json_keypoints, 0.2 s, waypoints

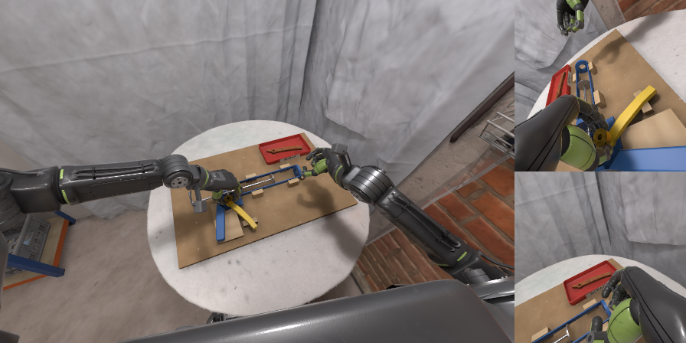R 468 -221 148, 42 62 -67, 83 -56 -1, 18, tips 17 24 106, 17 70 108, 6 44 74, -10 40 66, -22 39 59. L 429 30 63, 0 0 -100, -34 94 0, 20, tips 15 -29 124, 24 -63 124, 6 -65 125, -10 -42 56, -22 -42 51. Base. Head -9 52. Camera 96 -12 625, 61 -10 -79, -16 -99 0
{"right": {"points": [417.9, -295.3, 228.3, 452.0, -210.3, 148.4, 483.5, -231.7, 148.2], "thumb": [16.9, 23.8, 106.2], "index": [16.8, 69.9, 107.9], "middle": [6.3, 43.8, 74.0], "ring": [-9.8, 39.9, 65.8], "little": [-21.6, 39.5, 59.2]}, "left": {"points": [429.1, 29.4, 183.2, 422.2, 48.7, 63.3, 435.7, 11.0, 63.1], "thumb": [15.5, -28.8, 123.9], "index": [23.6, -63.1, 124.4], "middle": [5.8, -64.5, 124.9], "ring": [-10.2, -41.9, 56.2], "little": [-21.8, -41.7, 51.3]}, "base": [0.0, 0.0, 0.000], "head": [-0.158, 0.908]}

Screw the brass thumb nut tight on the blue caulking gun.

{"right": {"points": [417.3, -294.4, 228.7, 451.8, -210.0, 148.5, 483.7, -231.9, 148.4], "thumb": [16.8, 23.7, 106.3], "index": [16.3, 70.1, 107.9], "middle": [6.3, 43.9, 73.3], "ring": [-9.8, 39.8, 65.8], "little": [-21.4, 39.5, 58.5]}, "left": {"points": [429.3, 29.8, 183.2, 432.4, 42.9, 63.3, 427.1, 17.7, 63.2], "thumb": [14.5, -43.7, 119.9], "index": [22.9, -58.4, 123.5], "middle": [5.8, -57.4, 122.8], "ring": [-10.2, -43.8, 55.4], "little": [-21.4, -41.8, 51.2]}, "base": [0.2, -0.1, -0.001], "head": [-0.160, 0.907]}
